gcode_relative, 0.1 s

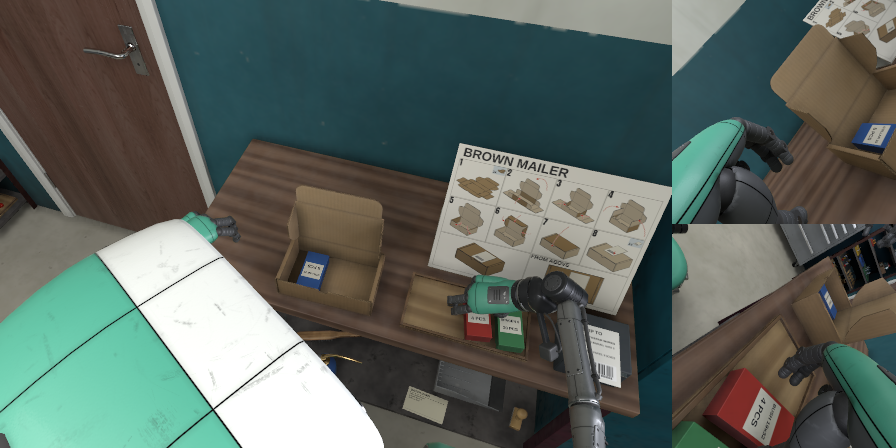R 524 -242 833, 33 7 -94, -21 98 0, 71, tips 15 4 125, 24 90 125, 6 90 125, -10 40 66, -21 39 59. L 429 283 953, 46 -7 -88, -77 46 -44, 43, tips 15 -17 124, 23 -75 125, 6 -76 125, -10 -40 66, -21 -39 60. Base. Camera -12 -122 1737, 57 21 -79, 33 -94 -1

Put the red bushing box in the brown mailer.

T1 G91 G1 X-0.7 Y0.7 Z-3.3 A0.0 B0.0 C0.0 S71.8
T2 G91 G1 X0.0 Y0.0 Z0.0 A0.0 B0.0 C0.0 S42.6
